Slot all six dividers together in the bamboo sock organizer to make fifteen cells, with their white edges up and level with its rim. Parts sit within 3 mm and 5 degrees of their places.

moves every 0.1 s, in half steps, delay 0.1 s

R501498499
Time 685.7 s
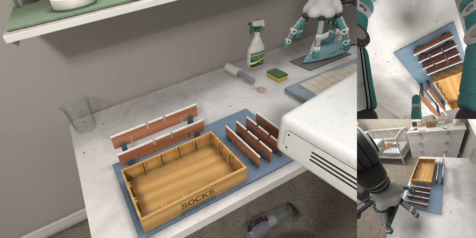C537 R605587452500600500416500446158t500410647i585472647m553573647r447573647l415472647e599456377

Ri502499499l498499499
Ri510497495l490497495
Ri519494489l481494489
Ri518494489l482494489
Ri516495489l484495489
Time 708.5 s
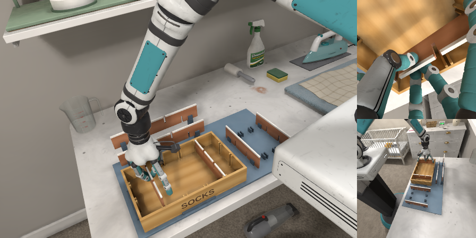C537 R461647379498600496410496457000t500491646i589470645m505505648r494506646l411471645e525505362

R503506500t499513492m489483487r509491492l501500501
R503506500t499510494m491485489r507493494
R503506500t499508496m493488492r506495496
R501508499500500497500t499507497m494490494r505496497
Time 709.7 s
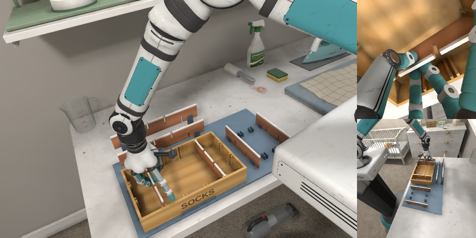C537 R461653379506600500410505456003t500489648i599468640m505506649r493507647l401468640e521512362

R503508500503500492500i504498497l496499497
R501506499503500495500l497499498
R501506499
R501506499
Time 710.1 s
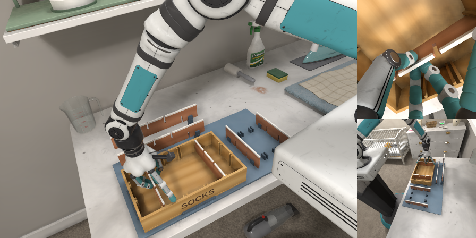C537 R461656379511599502411511457004t500489648i603466637m505506649r493507647l395466636e518516361

R504506499t500503498i501500499m498497498r503499499
R504506499t500501500i501500500m499499500r501500500
R503506500499500499500t500499500i499500500m500500499r500501500
Ri499500501m500501499r500501500
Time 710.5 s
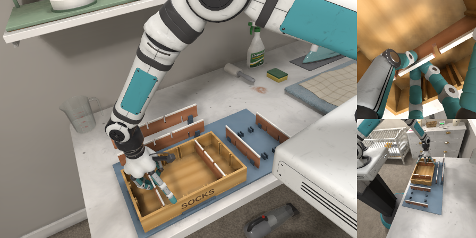C537 R461657379511599503411511457006t500488648i605466636m506507649r492507647l393465634e518517360

Ri500500499m500501499r499501500
Rt500499499i499500501m501501499
Rt500497500m502502500r498503500
Rt500494499i502500499m504507499r497505499l502501501
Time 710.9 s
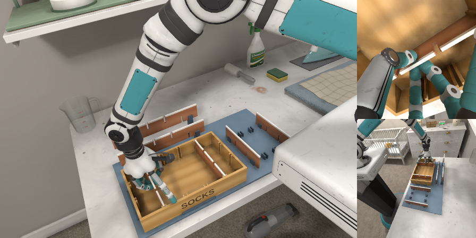C537 R461657379511599503411512457009t500486647i604466636m507508648r491509647l392465633e518517361

Rt500492499i504499497m506509499r496508499l499500499
Rt500495499i505499496m504508499l497499497
Ri507498494m503505500l498499498
Rm501502500r500502501l498499499
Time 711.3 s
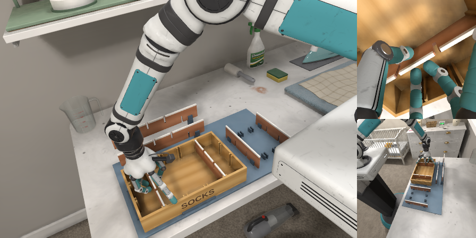C537 R461657379512599503411512457024t500479646i608465633m512516647r488515646l390464631e518517361

R504496499l498499498
R503478500
R501454499
R503440500500510500500
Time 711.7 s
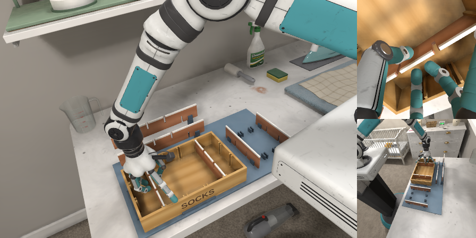C537 R461653379512599502411511457025t500479646i612463630m512517647r488516647l388463629e519514360

R503438503501520501500
R504442507501528501500
R504442510500534503500
R503444516501536504500
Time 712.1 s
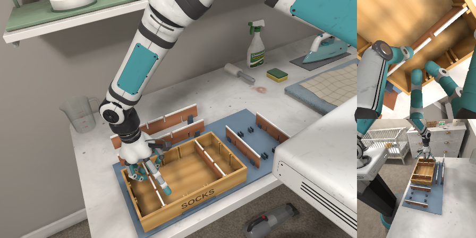C537 R461640380510599500403510476025t500479646i613463630m512517647r488516647l387463629e525505360

R503446521501536501500
R504452529501534501500
R503458537501534501500
R504466544501536501500
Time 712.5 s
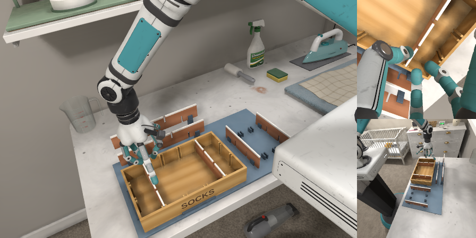C537 R461630387508600499400508503025t500479646i613463630m512517647r488516647l387463629e529500363

R506476549503536503500
R507486553503534503500
R507494556501534501500
R505498557501534501500
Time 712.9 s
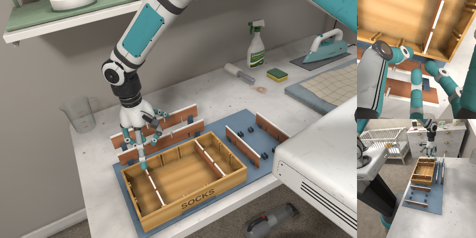C537 R462626397507600498404507527025t500479646i613463630m512517647r488516647l387463629e531499366

R505498557503534503500
R507498556503534503500
R507498553503534503500
R505498554503536503500
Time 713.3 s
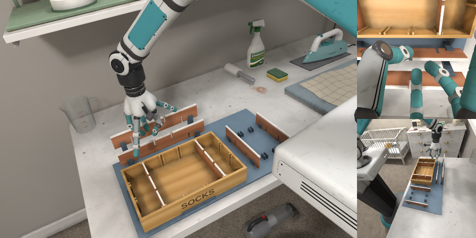C537 R462627411504600498416504554025t500479646i613463630m512517647r488516647l387463629e532502374

R507498556503536503500
R507498556503534503500
R507498556503534503500
R505500554503534503500
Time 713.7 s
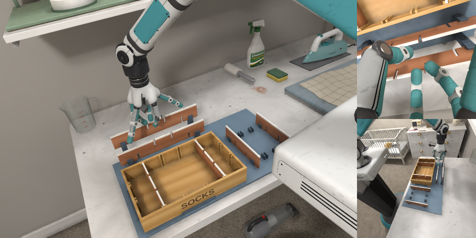C537 R463627424502600499434502575025t500479646i613463630m512517647r488516647l387463629e533506380

R505500554503534503500
R506506549501532501500
R506514540501528501500
R504510523501518501500
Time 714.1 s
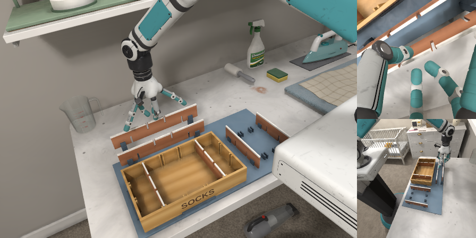C537 R463629435501600499454501589025t500479646i613464630m512517647r488516647l387463629e533510385

hold
hold
hold
hold
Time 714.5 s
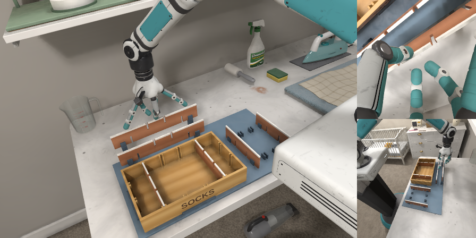C537 R463629435500600500457500590025t500479646i613463630m512517647r488516647l387463629e533511385

R503520500
R503540500
R504540499
R504528499
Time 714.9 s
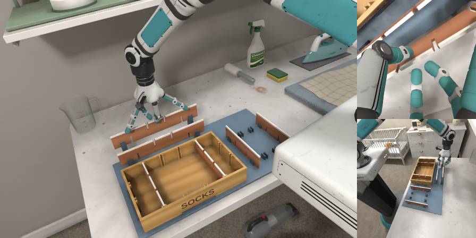C537 R464636436501600500456501590025t500479646i613463630m512517647r488516647l387463629e531514387

R504514499
hold
R501498499
Rt500501500m499499500r501498500
Rt500505500m497496500r503495500
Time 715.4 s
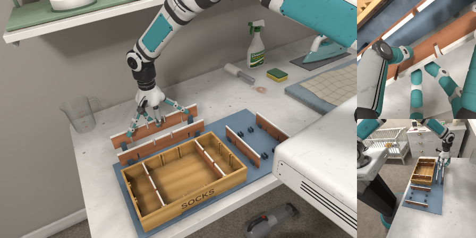C537 R464638435500600500456500590025t500479646i613463630m512517647r488516647l387463629e531516387

hold
Rt500505500m497496500r504495499
Rt500505500m497495500r504495499
Rt500505500m497496500r504495500
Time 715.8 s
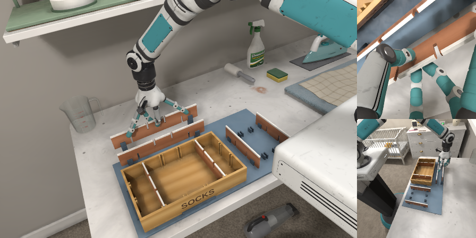C537 R464638435500600500456500590014t500485647i613463630m509513647r492511647l387463629e531516387

Rt500505500m497495500r503496500
Rt500505500m496495499r503496500
Rt500505500m495495500r505494502
Rt500500499m494494501r501499499
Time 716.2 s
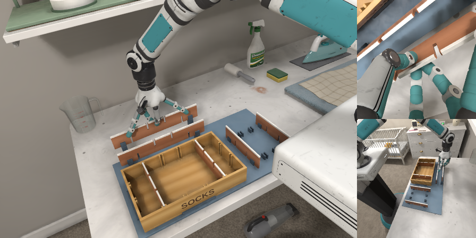C537 R464638435500600500456500590005t500490647i613463630m507509648r494508648l387463629e531516387

Rt500509494i499500501m493492494r507491492l502501502
Rt500518487i496501503m489486486r512485484l504501503
Rt500525482i493502506m485482480r515481481l506502505
Rm486483483r515482483l506502505
